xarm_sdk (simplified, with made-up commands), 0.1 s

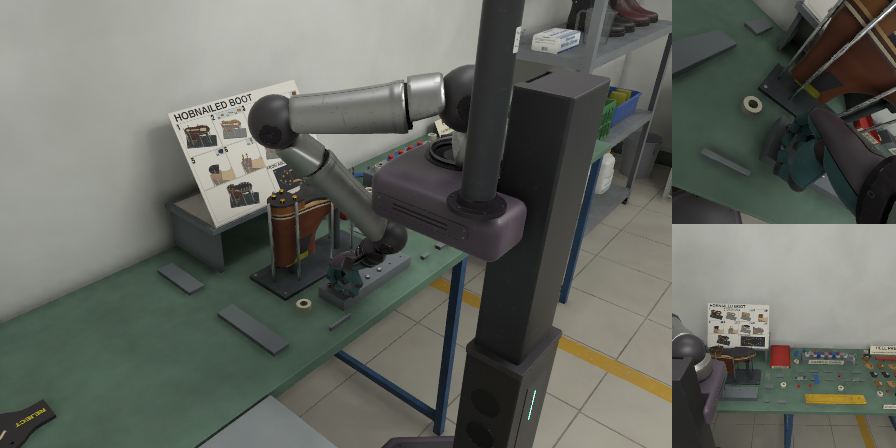R 319 43 31, 3 0 -100, 100 0 3, 1, tips 18 34 106, 19 57 108, 6 43 72, -10 40 64, -21 39 57. Base. Camera -424 847 846, 60 -63 -49, -73 -69 0
arm.set_servo_cartesian([318.9, 42.6, 31.0, 178.0, 0.0, 90.1])
arm.set_gripper_position(11)
arm.move_thumb(17.7, 33.8, 105.9)
arm.move_index(18.7, 56.7, 107.8)
arm.move_middle(6.4, 43.2, 71.6)
arm.move_ring(-10.1, 39.9, 63.8)
arm.move_little(-21.1, 39.3, 57.5)
base.move(0.0, 0.0, 0.0)

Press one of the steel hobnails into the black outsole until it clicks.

arm.set_servo_cartesian([319.1, 42.8, 32.5, 178.0, 0.1, 90.1])
arm.set_gripper_position(5)
arm.move_thumb(18.4, 36.4, 104.9)
arm.move_index(19.5, 52.5, 105.7)
arm.move_middle(6.4, 43.2, 68.6)
arm.move_ring(-10.1, 39.9, 60.8)
arm.move_little(-20.1, 39.3, 55.5)
